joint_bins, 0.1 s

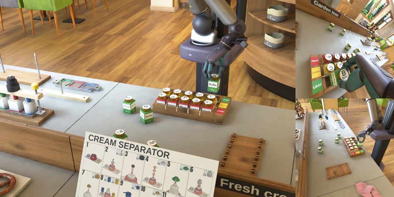R joints 4 30 68 134 109 -73 -32, 313 167 168, 0 -1 -100, 79 -61 1, 30, tips 15 21 124, 24 66 125, 6 67 125, -10 43 56, -22 42 51. Torso joints 672. Base. Camera 1737 701 881, -74 -47 -48, -51 86 -5

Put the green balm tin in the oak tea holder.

127 129 126 128 127 128 129 42 128 128 128 128 128 128 128 128 128 128 128 128 128 128 128 128 128 128 128
